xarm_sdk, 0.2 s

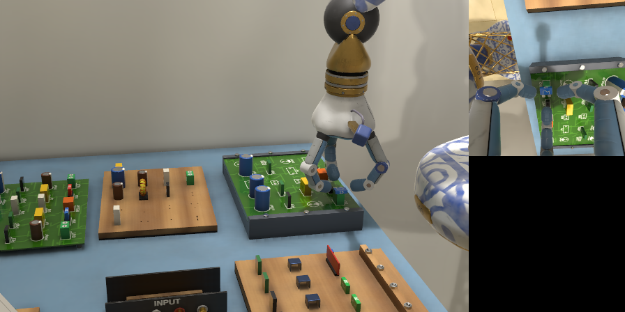R 350 5 52, 1 0 -100, 87 -50 0, 36, tips 0 -26 132, 22 13 132, -22 13 132. Base. Camera 604 848 455, -11 -92 -38, -99 11 1
arm.set_servo_cartesian([350.2, 5.5, 52.2, 179.8, -0.3, 59.9])
arm.set_gripper_position(213)
arm.move_thumb(0.0, -26.2, 132.5)
arm.move_index(22.4, 12.5, 132.2)
arm.move_middle(-22.3, 12.7, 132.5)
base.move(0.0, 0.0, 0.0)

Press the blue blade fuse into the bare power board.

arm.set_servo_cartesian([350.2, 5.6, 61.0, 179.8, -0.3, 59.9])
arm.move_thumb(0.0, -26.1, 132.5)
arm.move_index(22.5, 12.7, 132.1)
arm.move_middle(-22.5, 12.9, 132.6)
base.move(-0.1, 0.1, 0.0)
